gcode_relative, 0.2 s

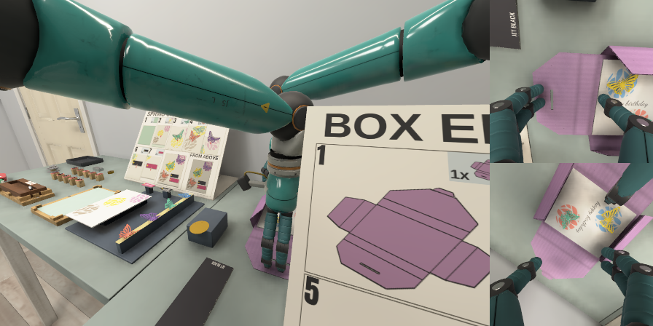R 600 -168 71, -2 -12 -99, -19 97 -11, 90, tips 0 -54 146, 12 53 146, -12 53 147. L 452 -101 19, 2 0 -100, 90 -44 2, 81, tips 0 50 146, 12 -49 146, -12 -48 147. Base. Camera 200 -9 261, 95 -9 -30, -10 -100 0

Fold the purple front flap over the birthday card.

T1 G91 G1 X0.9 Y-2.9 Z-1.2 A0.5 B0.3 C4.9 S89.3
T2 G91 G1 X0.0 Y0.0 Z0.0 A0.0 B0.0 C0.0 S84.8
T2 M100 (thumb) 0.0 0.9 -0.5
